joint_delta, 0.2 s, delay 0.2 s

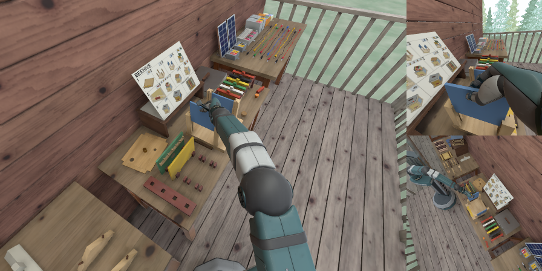R joints -79 64 55 4 58, 184 837 263, -41 59 -70, 80 59 3, 3, tips 15 37 124, 21 54 126, 5 55 125. Torso joints 689. Base. Head 70 53. Camera -34 243 873, 21 57 -80, 94 -35 0

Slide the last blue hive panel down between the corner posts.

R499567477451503497t505533484i498477489m500490494 B500500500
